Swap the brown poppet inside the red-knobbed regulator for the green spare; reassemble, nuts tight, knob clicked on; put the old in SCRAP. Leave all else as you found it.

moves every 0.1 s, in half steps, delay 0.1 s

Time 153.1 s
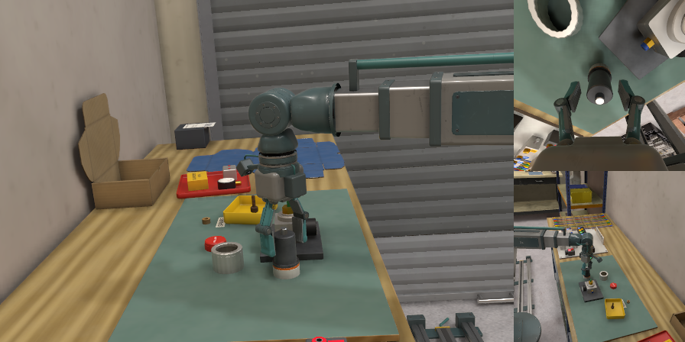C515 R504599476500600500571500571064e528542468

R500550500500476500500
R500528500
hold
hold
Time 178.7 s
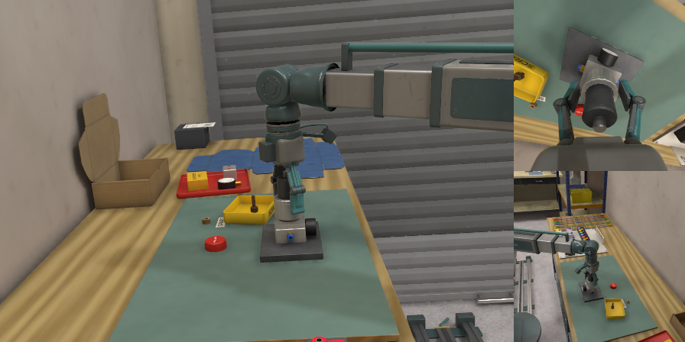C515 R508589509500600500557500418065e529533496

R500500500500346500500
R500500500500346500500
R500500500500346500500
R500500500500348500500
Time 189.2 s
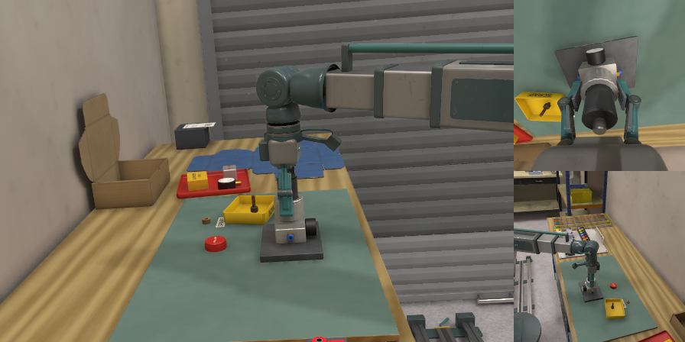C515 R508590509500600500467500406056e529534495

R500500500500650500500
R500500500500652500500
R500500500500654500500
R500500500500654500500
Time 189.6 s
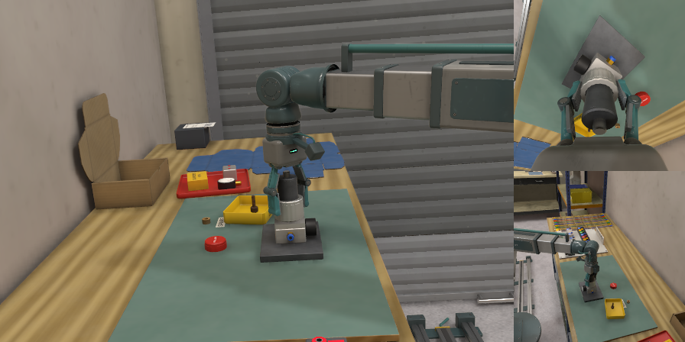C515 R508590509500600500408500460056e529534495

R500500500500654500500
R500500500500654500500
R500500500500654500500
R500500500500654500500
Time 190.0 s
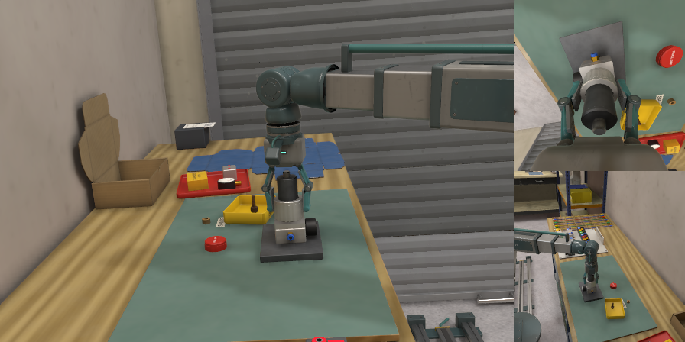C515 R508590509500600500405500532056e529534495

R500500500500654500500
R500500500500654500500
R500500500500654500500
R500500500500654500500
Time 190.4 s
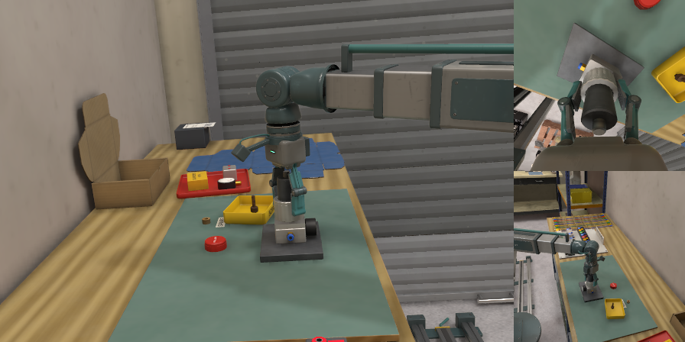C515 R508590509500600500470500595056e529534496

R500500500500632500500
R500500500500482500500
hold
hold
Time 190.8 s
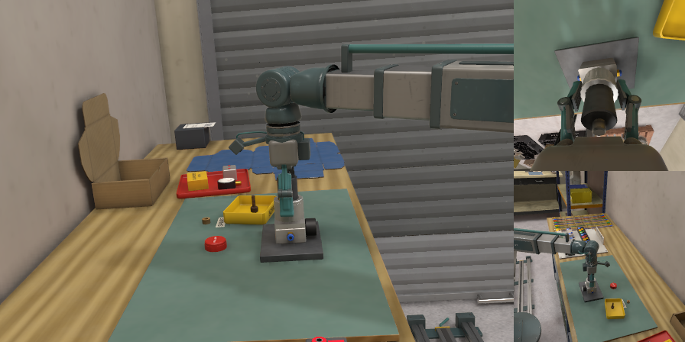C515 R508590509500600500503500600056e529534496

hold
hold
R500502500500504500500
R500504500500520500500
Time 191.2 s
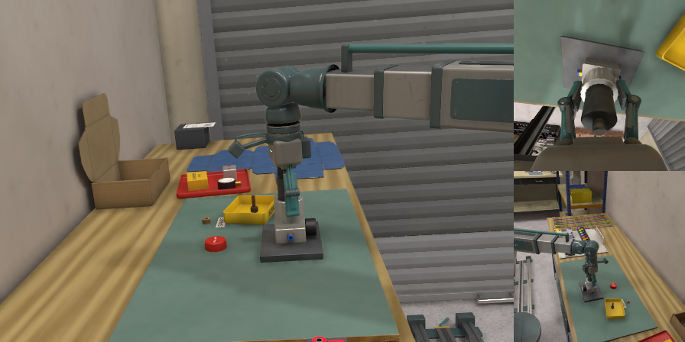C515 R508590509500600500483500599056e529534496

R500504500500530500500
R500504500500538500500
R500504500500538500500
R500504500500540500500
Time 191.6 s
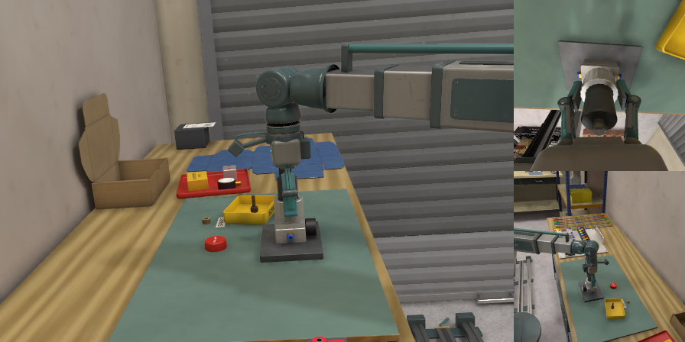C515 R508590509500600500497500600056e529534496

R500504500500540500500
R500504500500540500500
R500504500500534500500
R500504500500526500500
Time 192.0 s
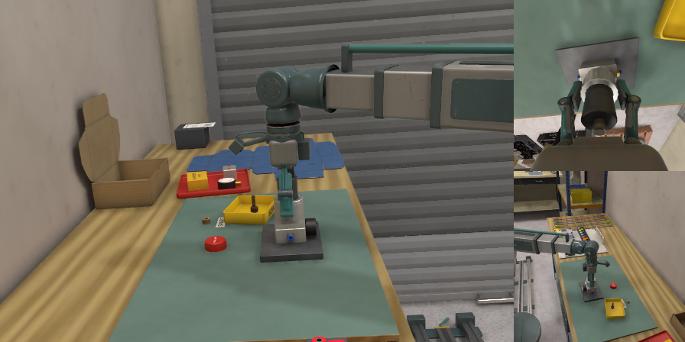C515 R508590509500600500518500598056e529534496

R500504500500520500500
R500504500500518500500
R500504500500518500500
R500504500500518500500
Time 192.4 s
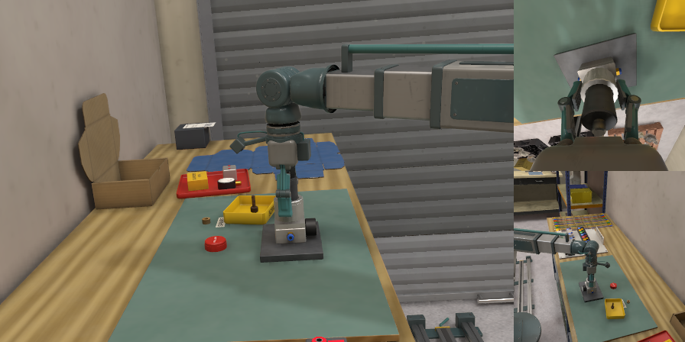C515 R508590509500600500525500597056e529534495

hold
hold
R500500500500498500500
hold
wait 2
